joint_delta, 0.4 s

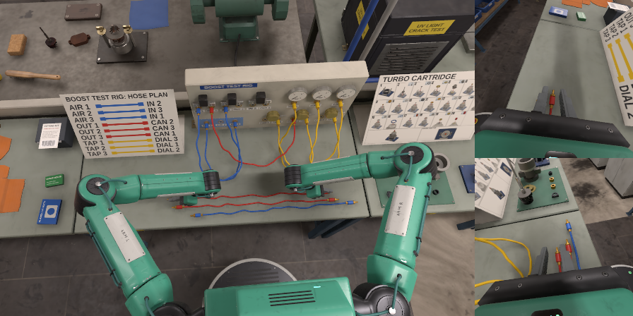R joints 93 31 -128 111 -105 104 -4, 479 -296 78, -2 -75 -66, -100 3 0, 24. L joints 90 34 -123 110 -112 107 -11, 495 309 75, 2 75 -66, 100 -3 -1, 23. Torso joints 741. Base. Camera 152 86 1270, 37 -3 -93, -8 -100 0

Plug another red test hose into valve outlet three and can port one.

R471484485474487478513500 L471484491469482480504500 B500500500
